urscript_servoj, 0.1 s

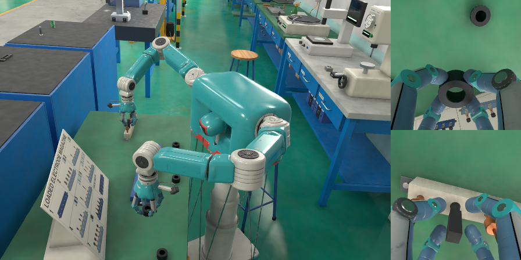R joints 52 104 -73 120 -86 63 -1, 322 -478 61, 0 2 -100, -87 -50 -1, 33, tips 0 -23 123, 23 0 123, 0 24 123, -24 0 123. L joints 89 56 -82 89 -80 84 141, 513 238 154, 0 -1 -100, 0 100 -1, 29, tips 0 21 123, 21 0 122, 0 -22 123, -22 0 123. Torso joints 459. Base. Camera 820 982 936, -46 -73 -51, -87 50 7
servoj([0.9149, 1.8138, -1.2774, 2.0949, -1.5062, 1.0940, -0.0196]) # right
rq_move(187) # right
set_thumb([0.000, -0.023, 0.123]) # right
set_index([0.023, 0.000, 0.123]) # right
set_middle([0.000, 0.024, 0.123]) # right
set_ring([-0.024, 0.000, 0.123]) # right
servoj([1.5594, 0.9817, -1.4228, 1.5544, -1.4003, 1.4607, 2.4525]) # left
rq_move(196) # left
set_thumb([0.000, 0.021, 0.123]) # left
set_index([0.021, 0.000, 0.122]) # left
set_middle([0.000, -0.022, 0.123]) # left
set_ring([-0.022, 0.000, 0.123]) # left
set_torso([0.459])
set_base([0.000, 0.000, 0.0000])

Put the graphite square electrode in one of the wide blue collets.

servoj([0.9086, 1.8059, -1.2805, 2.0902, -1.5156, 1.0857, -0.0129]) # right
rq_move(188) # right
rq_move(226) # left
set_thumb([-0.001, 0.003, 0.114]) # left
set_index([-0.004, 0.000, 0.108]) # left
set_middle([-0.004, 0.005, 0.108]) # left
set_ring([0.005, -0.001, 0.108]) # left
